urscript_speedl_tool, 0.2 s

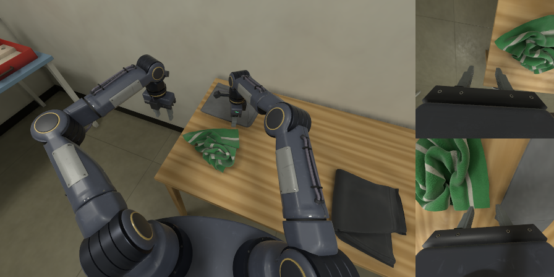R 125 692 591, 0 100 -7, 6 7 100, 50. L -181 588 528, 1 100 0, 95 -1 -33, 50. Base. Head 8 55. Camera 781, 0 82 57, 100 0 0

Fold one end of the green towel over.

speedl(in_tool([-0.001, -0.001, 0.015, 0.00, 0.00, 0.00]), a=5) # right
rq_move(140) # right
speedl(in_tool([0.055, 0.045, 0.051, 0.03, -0.03, 0.53]), a=5) # left
rq_move(139) # left
set_base([0.000, 0.000, 0.00])
set_head([0.00, 0.00])
